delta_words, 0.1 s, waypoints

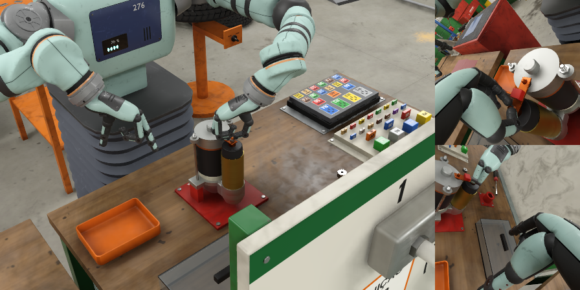R -178 535 724, 0 100 0, 98 0 -20, 60, tips 13 -11 103, 13 88 104, 5 37 63. L 8 608 827, 0 100 0, 99 0 14, 1, tips 15 -29 91, 16 -47 93, 5 -36 62. Base. Camera 795, -2 60 80, 100 3 0

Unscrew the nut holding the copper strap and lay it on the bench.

R right 1 tipaway 0 close 1t500500500i500501500m500500500 L right 1 down 1 ccw 1 close 1t500496497i501504496m500500498 B500500500
